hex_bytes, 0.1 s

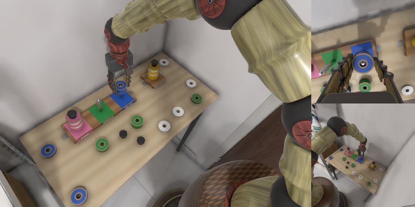R -71 689 549, 0 100 0, 84 0 54, 53. Base. Camera 793, 10 82 56, 99 -12 0

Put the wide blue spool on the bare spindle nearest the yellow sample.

8057FF8A0800800800AF2800800800
